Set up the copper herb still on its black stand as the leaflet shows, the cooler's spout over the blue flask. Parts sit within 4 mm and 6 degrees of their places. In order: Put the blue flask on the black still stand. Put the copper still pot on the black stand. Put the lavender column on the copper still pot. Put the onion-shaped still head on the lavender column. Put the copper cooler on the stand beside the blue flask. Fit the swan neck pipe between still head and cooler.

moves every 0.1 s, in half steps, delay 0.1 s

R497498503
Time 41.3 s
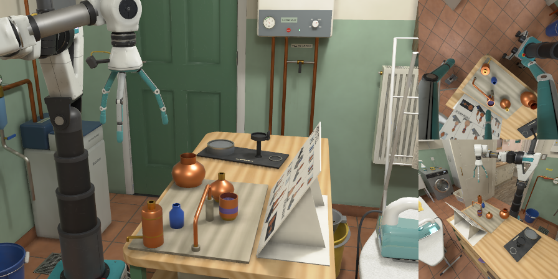C519 R448585529500600500508500600175t500404700i583548700m417548700e364531500

R497500503
R497510503e492506501
R497524503e490514502
R497540503e489522504
R497552503e487528503
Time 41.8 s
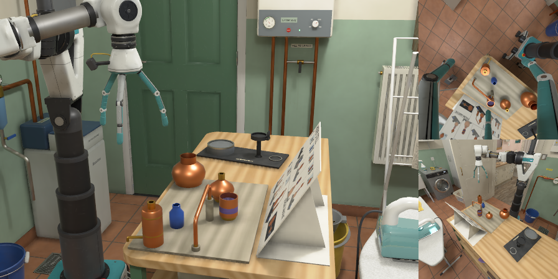C519 R448587529500600500508500600175t500404700i583548700m417548700e363533500

R497550503e490532502
R500544503e490532502
R500542503e493536502
R497548503e490538502
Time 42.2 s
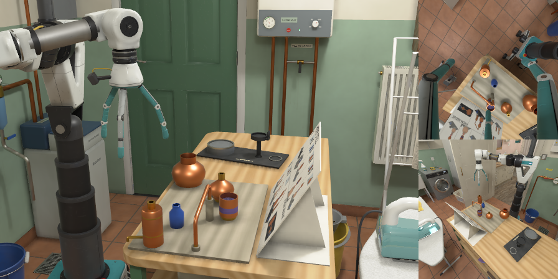C519 R449596529500600500508500600175t500404700i583548700m417548700e363539500

R497548503e490540502
R497548503e493540502
R499546504e493538502
R500546503e493536502
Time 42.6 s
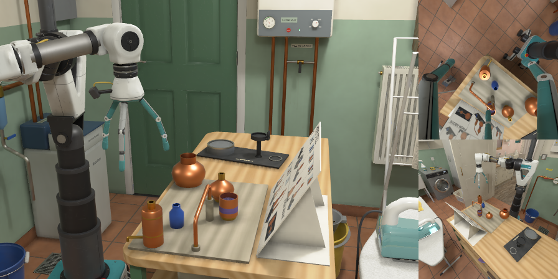C519 R448605529500600500508500600175t500404700i583548700m417548700e363546500

R499544502e495534503
R497548503e492534504
R497548503e492534504
R497546503e492530504
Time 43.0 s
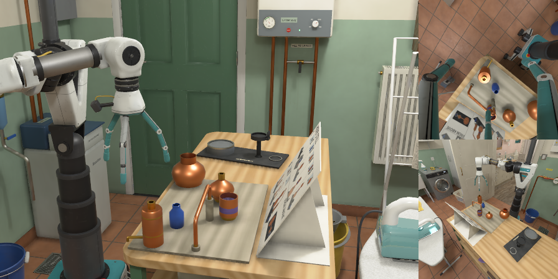C519 R449613529500600500508500600175t500404700i583548700m417548700e362551501

R499538502e492524504
R499536502e493518505
R497534503e492516507
R497530503e492518507
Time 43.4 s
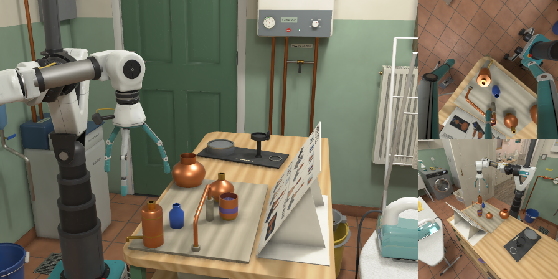C519 R448621529500600500508500600175t500404700i583548700m417548700e362557501

R497518503e492508507
Re491498505
hold
hold
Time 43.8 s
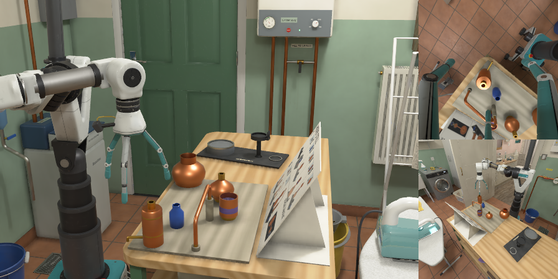C519 R448625529500600500508500600175t500404700i583548700m417548700e361559502

R499498504
hold
hold
B500503500
B500510500
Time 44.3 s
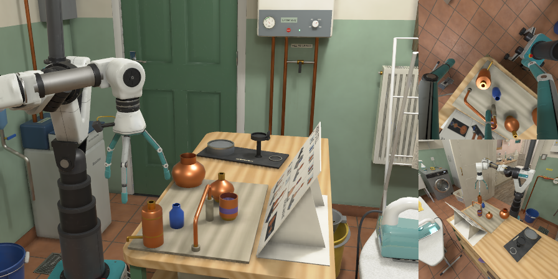C519 R448624530500600500508500600175t500404700i583548700m417548700e361559502

B500520500
B500531500
B500541500
B500549500
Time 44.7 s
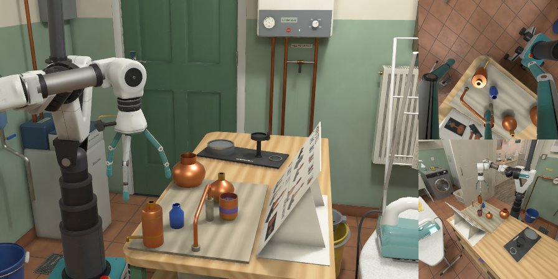C519 R449625535500600501508499600175t500404700i583548700m417548700e362559509

B500556501
B500561501
B500566500
B500569500
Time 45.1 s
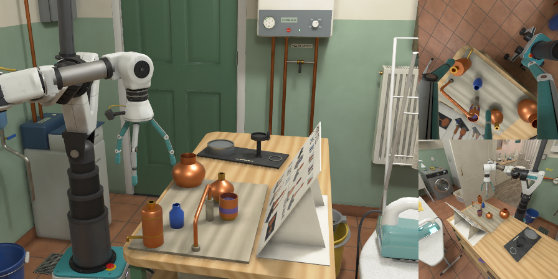C519 R451624560500600500508500600175t500404700i583548700m417548700e365559531

B500571500
B499571501
B499570501
B500567500
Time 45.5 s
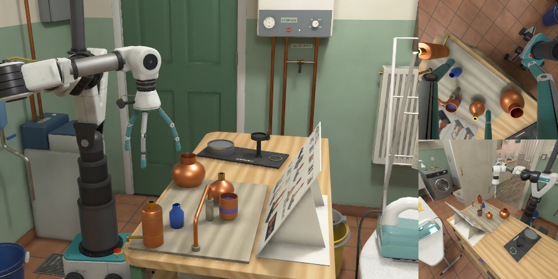C519 R454624593500600500508500600175t500404700i583548700m417548700e367559568

B500563500
B500557500
B500549500
B500540500
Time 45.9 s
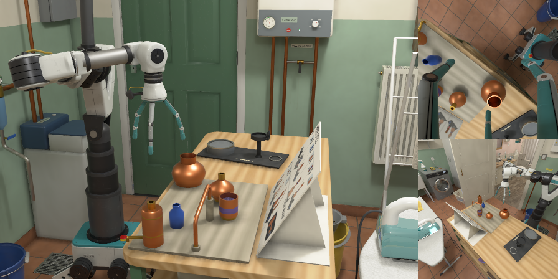C519 R455624615500600500508500600175t500404700i583548700m417548700e368559587

B500531501
B500522501
B500512500
hold
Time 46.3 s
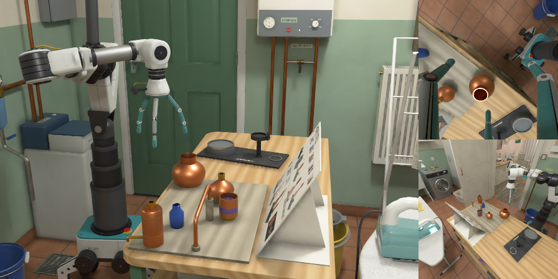C519 R457624630500600500508500600175t500404700i583548700m417548700e369558602

hold
hold
hold
hold
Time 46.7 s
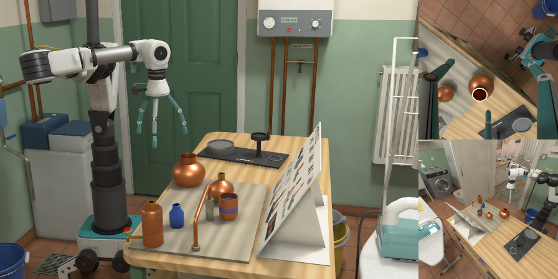C519 R456625629500600500508500600175t500404700i583548700m417548700e369558602

hold
hold
hold
hold
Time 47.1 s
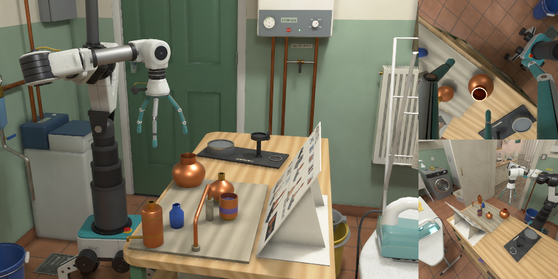C519 R457625630500600500508500600175t500404700i583548700m417548700e369559602

R500496500
R502488488t500506500i495497500m505497500
R507480469500498500500t500512500i490494500m510494500
R514486439500496500500t500512500i490494500m510494500
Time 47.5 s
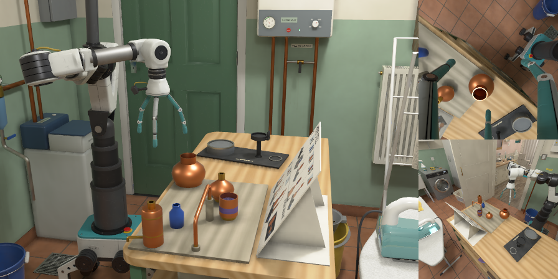C519 R457623628500600500507500600166t500410700i578545700m422545700e369559602

R521498411500494500500t500511500i491495500m509495500
R524514391500494500500t500511500i490495500m510495500
R526522382498492499500t500511500i490495500m510495500
R526528379498492499500t500511500i491495500m509495500
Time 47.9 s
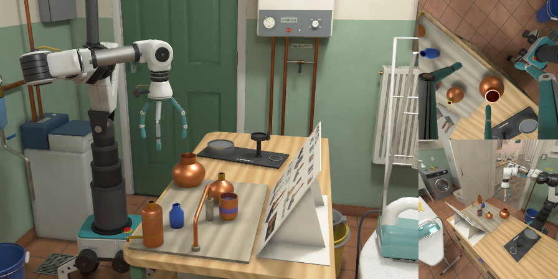C519 R461624613500600501504499600140t500424700i566539700m434539700e369558602

R526530379498492499500t500511500i491494500m509494500
R527530381497492500500t500511500i491494500m509494500
R527530381496494499500t500511500i490494500m510494500
R527530381496494499500t500511500i490494500m510494500
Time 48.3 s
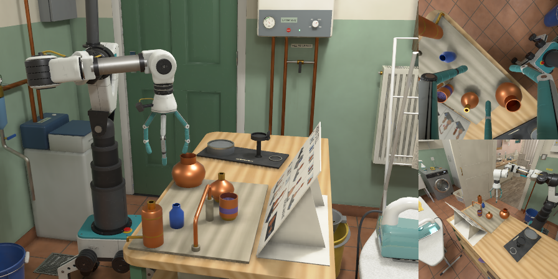C519 R465630592500600501499499600113t500438700i555531700m445531700e373561601

R527532381498494499500t500511500i490494500m510494500
R526538382498492499500t500511500i490494500m510494500
R525544386498492499500t500512500i490494500m510494500
R523550395496492499500t500511500i490494500m510494500
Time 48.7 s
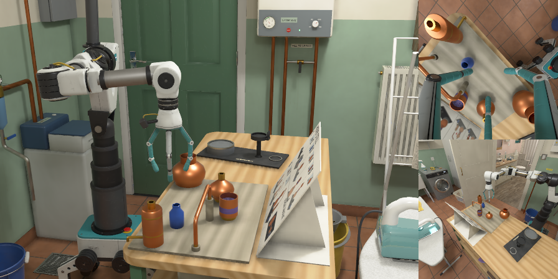C519 R470636571500600502495498600084t500453700i542524700m458524700e381570599

R520552408496494499500t500508499i489494499m511494499
R517546431t500502500i499500500m501500500
R511534452497496500500t500504499i495498499m505497499
R506518477t500499500i501501500m499501500
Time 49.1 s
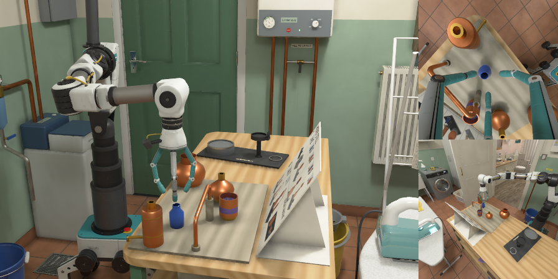C519 R474646554500600501491499600065t500462699i534519699m466519699e394582600

hold
R499498502
hold
hold
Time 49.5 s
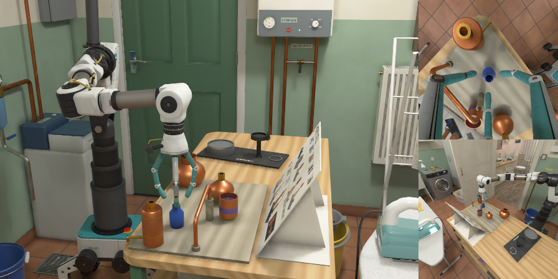C519 R475647553500600500490500600064t500461699i533519699m467519699e395583600

hold
hold
R496494505
R497492507
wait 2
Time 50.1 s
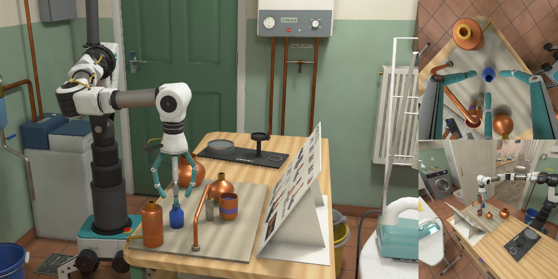C519 R474647553500600500490500600064t500461699i533519699m467519699e394583600

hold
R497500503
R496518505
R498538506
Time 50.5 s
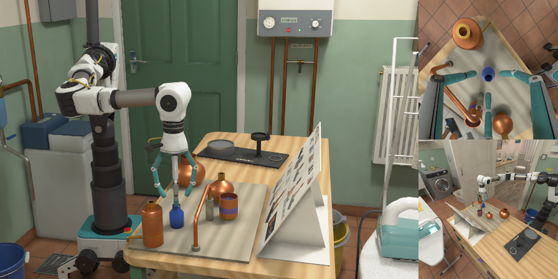C519 R474647553500600500491500600064t500461699i533519699m467519699e394583600

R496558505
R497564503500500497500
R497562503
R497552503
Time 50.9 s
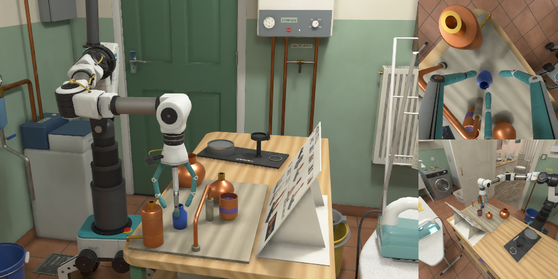C519 R474658554500600500490500600064t500461699i533519699m467519699e393584600

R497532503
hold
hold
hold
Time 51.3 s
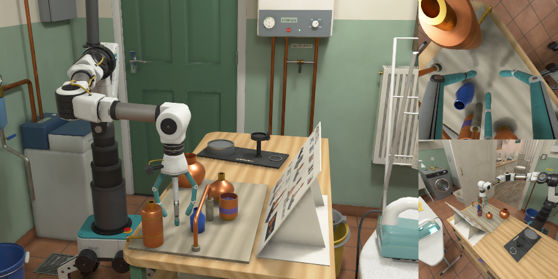C519 R474663553501600500490500600064t500461699i533519699m467519699e393585600

R502496501499498494500
R504496498497496487500
R508492493493492477500
R509490492490490468500
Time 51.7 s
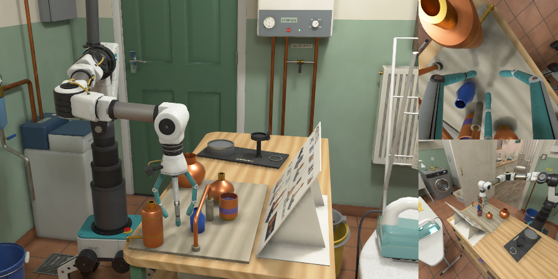C519 R476663553507600499489502599064t500461699i533519699m467519699e390582599

R515490491489488463500
R518490491489488460500
R523492488489488460500
R526494487489490463500
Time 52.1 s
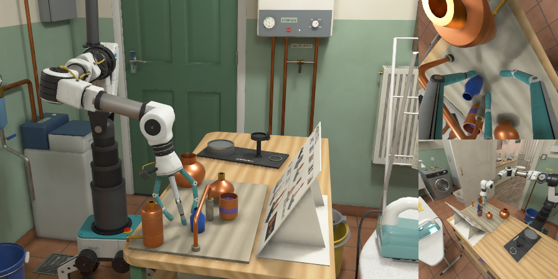C519 R481661550528596493483512598064t500461699i533519699m467519699e381568599

R527498489491492470500
R530500491493496477500
R530502491495498483500
R526502493497500487500
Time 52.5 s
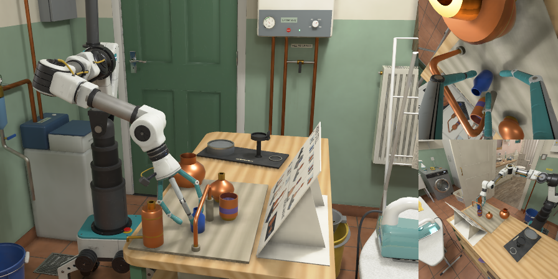C519 R486661548542590491482519597064t500461699i533519699m467519699e379565600

R518502497498500493500
hold
hold
hold
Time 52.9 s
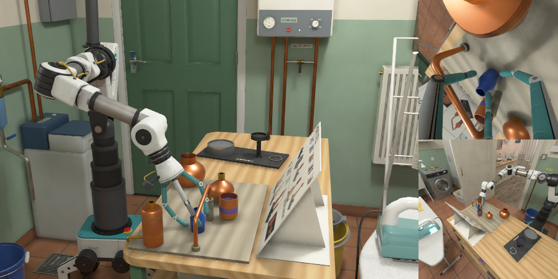C519 R490662547546588490482520596064t500461699i533519699m467519699e380568600

R497496503
Rt500502500i498499500m502499500
Rt500505500i496498500m504498500
hold
Rt500505500i496498500m504498500
Rt500504500i496497500m504497500
Rt500504500i496497500m504497500
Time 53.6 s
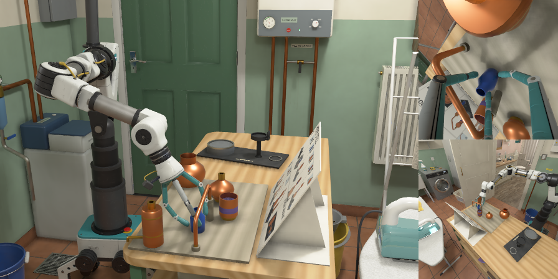C519 R490662547546588490482520596054t500467699i529517699m471517699e380568600

Rt500504500i496497500m504497500
Rt500504500i496498500m504498500
Rt500504500i496498500m504498500
Rt500501500i499500500m501500500
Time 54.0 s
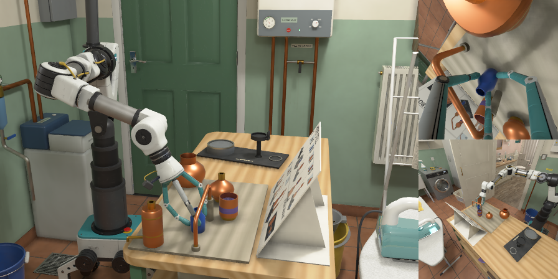C519 R490662547546588490482520596044t500472700i525514700m475514700e380568600

Rt500507498i490494497m510494497
Rt500514496i481489494m519489494
Rt500519494i475485491m525485491
Ri476486492
R497494503m523486492
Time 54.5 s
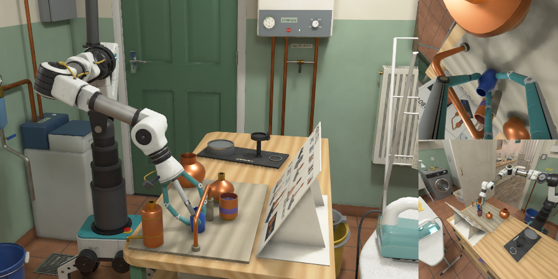C519 R489662547546588490482520596040t500474698i523514699m478514699e380568600

R493484505m523485492
R487470507
R473450514e475468505
R461438520
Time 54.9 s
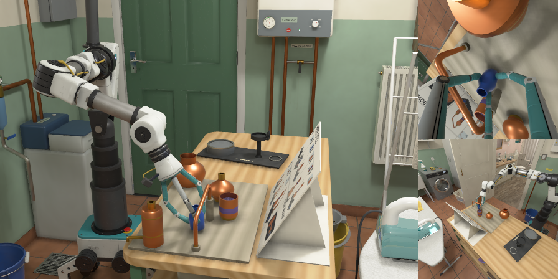C519 R488658548545588490482520596040t500474698i523514699m478514699e378564600

R458438520
R465450518
R477470512
hold
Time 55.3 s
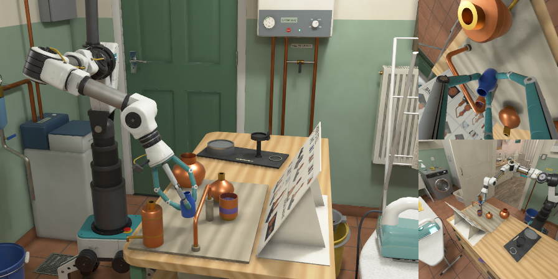C519 R482650550546588489483521596040t500474698i523514699m478514699e372555602

hold
hold
Rm522484492
R500492503
R500476503
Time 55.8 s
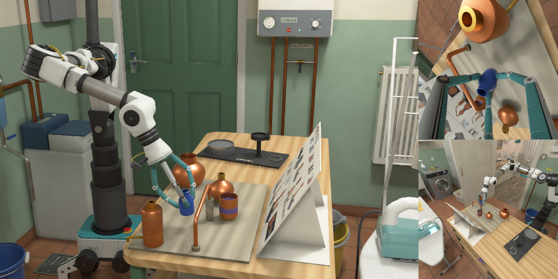C519 R481650550546588490482520596040t500474698i523514699m478514699e372555602

R500452503
R499418504
R501392511500498500500
R508374522500496500500
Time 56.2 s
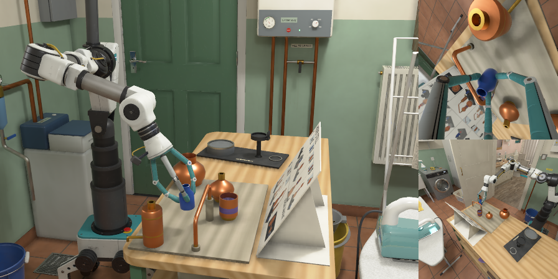C519 R482643550546588490482520596040t500474698i522514699m477513699e370553603

R516370534499494502500
R529378550500492503500
R540388566500490503500
R551408583500488503500t500517496i478485492
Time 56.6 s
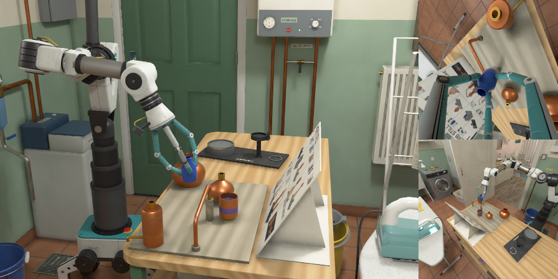C519 R485620556545589491479521596040t500474698i522514699m477513699e369550604

R558428596500486503500
R567452608500484503500e556554481
R568470609500482503500e566580479
R560488595500484503500e570606480
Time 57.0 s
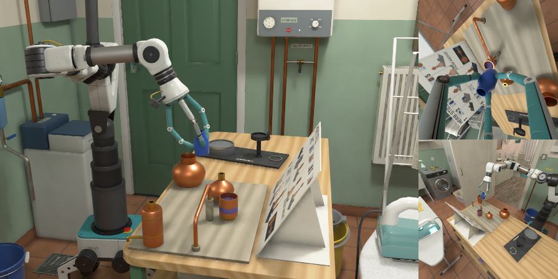C519 R496608573544590495470520593040t500473699i523513699m477513699e377558601

R546496573500488503500e579648485
R536500560502492501500e585654497
R536502560500492500500e586626505
R548504575499490502500e582590513
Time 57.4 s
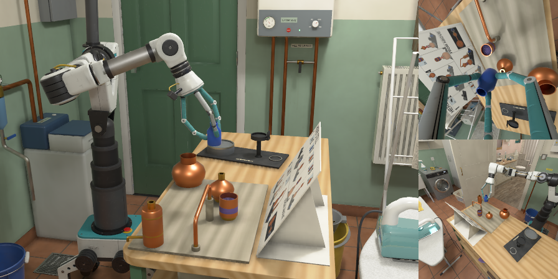C519 R504608586543590498463519591040t500473699i523513699m477513699e391581599

R558504596499486502500e595570520
R569504612500482503500e602562526
R575506617500482503500
R573508616500482503500
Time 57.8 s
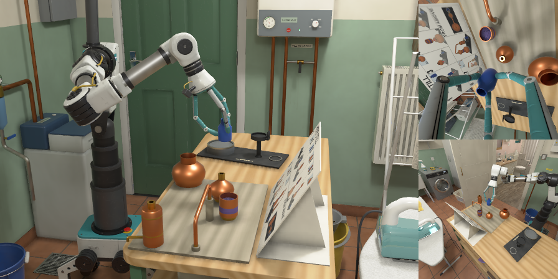C519 R515610602542591502456519588040t500473699i523513699m477513699e408592604

R572508615500482503500m522484491
R570508616499482502500e588520538
R570508616500482500500e579506536
R570508616500482500500e575504538
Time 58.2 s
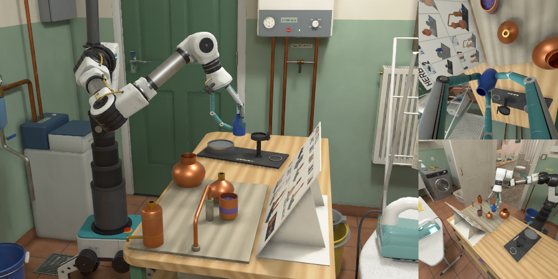C519 R527612622540592506446518582040t500473699i523513699m478513699e425596610

R572508615502482501500
R572510615502482501500
R573510616500482500500
R572508615501482498500
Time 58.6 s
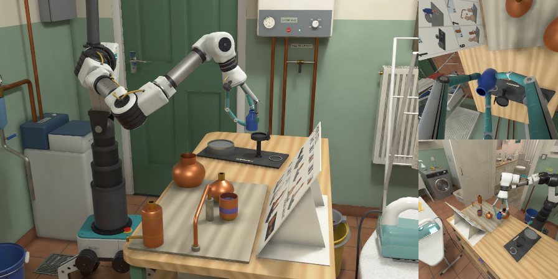C519 R539614639538592510439517577040t500473699i523513699m478513699e436597617

R572506615501482498500
R572508615501482498500
R572510615501482498500
R569516615501482498500t500518495m521484492
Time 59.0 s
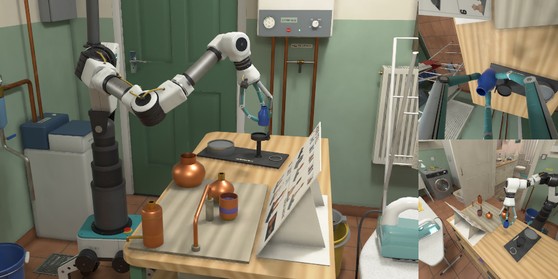C519 R553616661536592515430516569040t500473699i523513699m478513699e453598631

R567526611501484498500
R558552596501486498500
R548582577501488498500
R529608550
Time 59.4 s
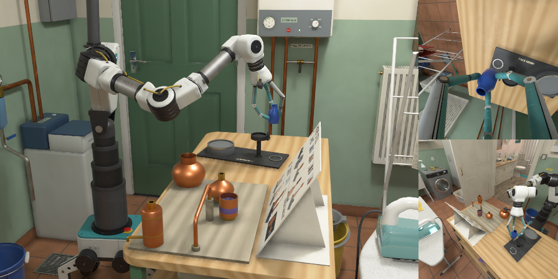C519 R564620678535592519424516563040t500473699i523513699m477512699e461598641

R516622528500496497500
R504626511
R499620504
R496598502
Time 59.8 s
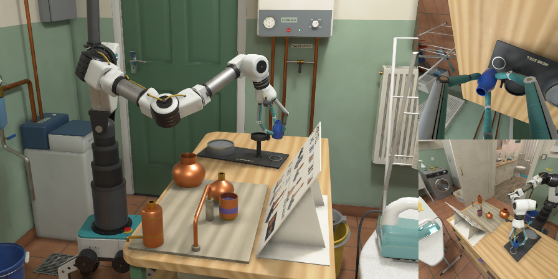C519 R568643684534592520422516560040t500473699i523513699m477512699e459609645

R496570502
R496538502500500500500
hold
hold
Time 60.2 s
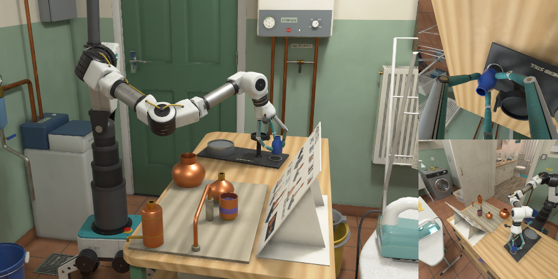C519 R568656684535592520422516560040t500473699i523513699m477512699e457614645

hold
hold
R496504505
R492512507500500497500
R491520508
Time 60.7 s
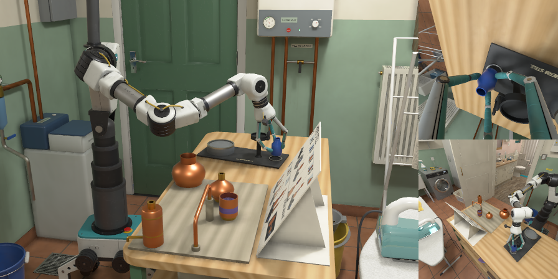C519 R567657685535592520422516560040t500473699i523513699m477512699e457614645

R493520505
R496520505
R497518503
hold
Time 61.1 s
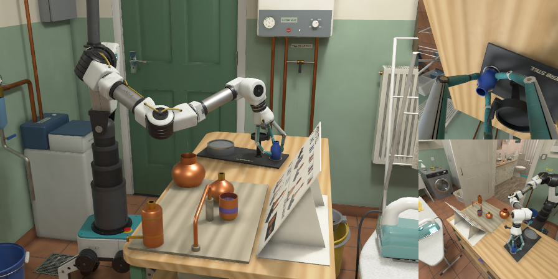C519 R567661685535591520422517560040t500473699i523513699m477512699e455616644

hold
hold
hold
Ri479485492m521484492
R499500502
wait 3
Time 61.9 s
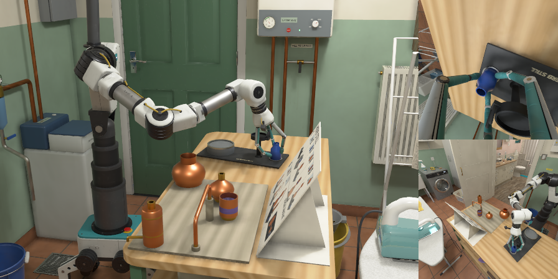C519 R567661685536591520422517560040t500473699i523512699m477512699e455617644

Rt500509498i489493497m511492497
Rt500501500i500500501m500500501
Rt500499500i501500500m499500500
Rt500499500i501501500m499501500
Rt500498500i502501499m499501499
Rt500498500i502501500m498501500
Rt500491500i508505500m492505500
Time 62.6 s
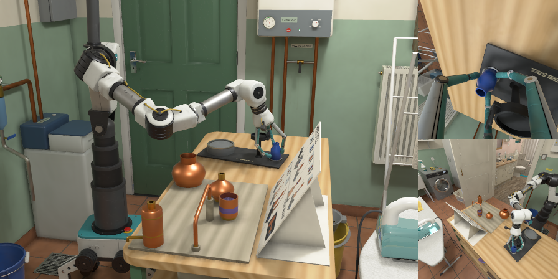C519 R567662685535591520422517560046t500470699i526514699m474514699e455617644

Rt500486500i512508500m488508500
Rt500487500i513508500m488508500
hold
hold
